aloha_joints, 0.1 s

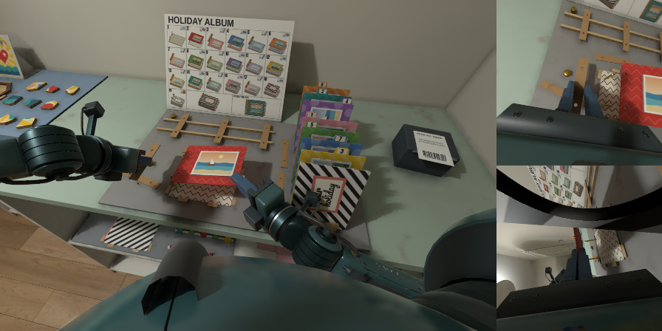R joints -7 35 -43 137 -37 -38 138, 389 -68 96, 90 42 -12, -6 -14 -99, 1. L joints 93 51 -108 118 -130 49 59, 511 142 87, 58 -27 -77, -43 -90 0, 20. Torso joints 345. Base. Head -14 49. Camera 105 -19 470, 64 -16 -75, -25 -97 0
[1.618, 0.893, -1.878, 2.055, -2.273, 0.857, 1.025, 0.18, -0.122, 0.611, -0.751, 2.389, -0.638, -0.664, 2.415, 0.01, 0.345, 0.000, 0.000, 0.000, -0.248, 0.849]

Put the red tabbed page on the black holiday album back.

[1.618, 0.892, -1.878, 2.056, -2.274, 0.857, 1.026, 0.00, -0.142, 0.604, -0.740, 2.383, -0.663, -0.650, 2.433, 0.00, 0.345, 0.000, 0.000, 0.000, -0.246, 0.847]
